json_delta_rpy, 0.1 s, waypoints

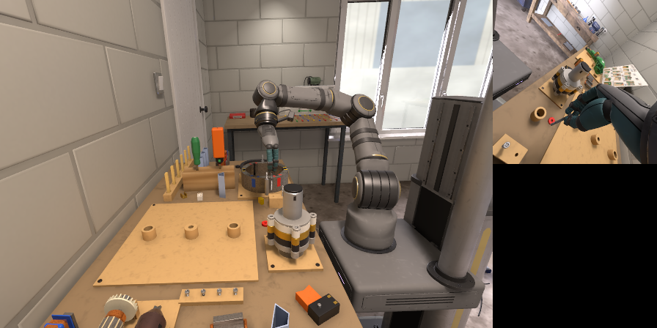R 344 -22 150, 0 -1 -100, 5 100 -1, 2, tips 13 32 105, 20 47 106, 6 47 105. Base. Camera 418 614 383, -1 -94 -33, -100 2 -3

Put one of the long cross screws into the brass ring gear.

{"arm": {"position": {"x": 21.7, "y": 99.6, "z": 40.0}, "rotation": {"roll": 0.3, "pitch": 0.0, "yaw": 0.5}, "grip": 0.00, "thumb": {"thumb_x": -0.2, "thumb_y": 4.5, "thumb_z": -1.4}, "index": {"index_x": -0.2, "index_y": -1.7, "index_z": -0.8}, "middle": {"middle_x": -0.1, "middle_y": -1.4, "middle_z": -0.6}}}
